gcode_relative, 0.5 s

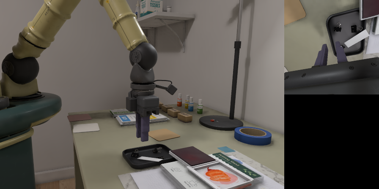R 70 -462 51, 0 1 -100, -66 -75 -1, 22. Camera -500 -714 285, 90 40 -18, 41 -91 1

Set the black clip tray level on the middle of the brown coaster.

G91 G1 X0.3 Y0.6 Z-26.2
